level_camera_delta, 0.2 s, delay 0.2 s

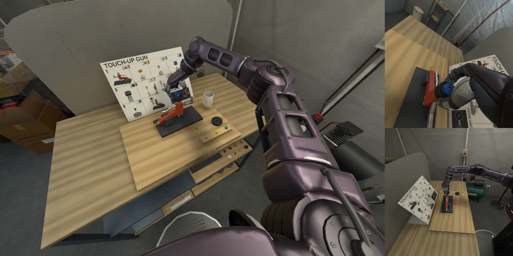R -68 346 475, 0 100 0, -99 0 -10, 37, tips 13 13 105, 20 63 105, 5 63 105, -8 34 55, -18 33 50. Base. Camera 1380, 0 77 64, 100 0 0

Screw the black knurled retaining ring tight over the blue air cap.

R501501501501570499483t500514498i499495499m500496499r500500497l501500498 B500500500
